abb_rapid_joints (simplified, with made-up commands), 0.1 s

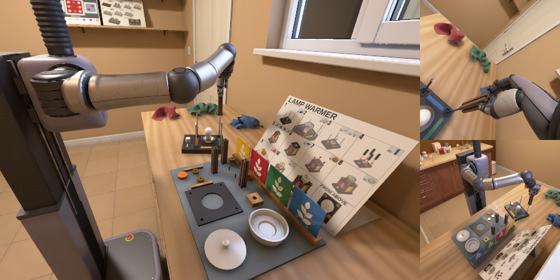R joints 92 18 103 66 -81 -66 -22, 590 69 242, 3 3 -100, 38 92 4, 15, tips 12 26 105, 19 54 105, 5 54 105, -9 36 47. Torso joints 823. Base. Camera 232 -715 458, 33 82 -47, 93 -36 2
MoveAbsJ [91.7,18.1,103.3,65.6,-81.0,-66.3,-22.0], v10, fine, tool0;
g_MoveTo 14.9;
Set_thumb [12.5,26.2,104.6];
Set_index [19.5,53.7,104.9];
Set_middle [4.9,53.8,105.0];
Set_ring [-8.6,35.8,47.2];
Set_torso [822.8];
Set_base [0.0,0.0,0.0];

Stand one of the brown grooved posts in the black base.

MoveAbsJ [92.1,16.2,103.9,62.0,-79.3,-68.3,-25.4], v150, fine, tool0;
g_MoveTo 0.4;
Set_thumb [13.9,40.8,99.7];
Set_index [19.2,46.1,103.1];
Set_middle [4.7,47.4,102.3];
Set_ring [-8.6,35.3,47.5];
Set_base [-0.1,0.1,0.0];
